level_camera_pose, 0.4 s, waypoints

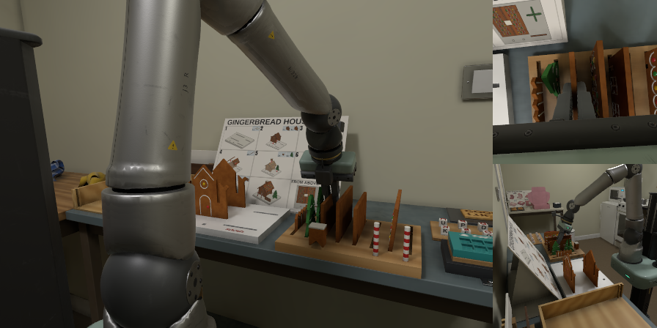R 191 215 703, 21 90 38, 88 0 -48, 6. Base. Camera 299, -1 18 98, 100 4 0
R548554426521590538588500452006 B500500500

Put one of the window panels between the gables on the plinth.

R547531426521590539588500452004
